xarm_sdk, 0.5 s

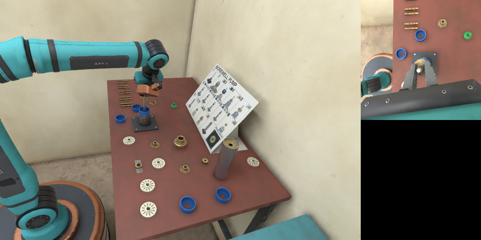R 473 333 186, -21 37 -91, 88 48 -1, 18. Camera 559 -475 624, 9 81 -58, 99 -4 11
arm.set_servo_cartesian([472.6, 332.7, 185.7, -179.6, -25.1, 118.3])
arm.set_gripper_position(139)

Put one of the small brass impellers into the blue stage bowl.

arm.set_servo_cartesian([472.4, 332.5, 114.4, -179.7, -25.0, 118.3])
arm.set_gripper_position(102)
